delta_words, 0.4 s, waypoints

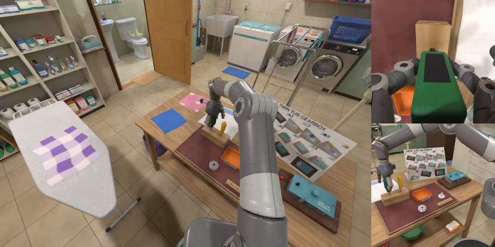R 177 727 725, 3 100 2, 66 -3 75, 35, tips 0 -30 175, 30 94 176, 0 29 178, -30 94 176. Base. Camera 1681, 0 72 70, 100 0 0

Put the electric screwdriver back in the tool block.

R down 4 tipnear 1 open 3t500498500i500501500m500502500r500500500 B500500499
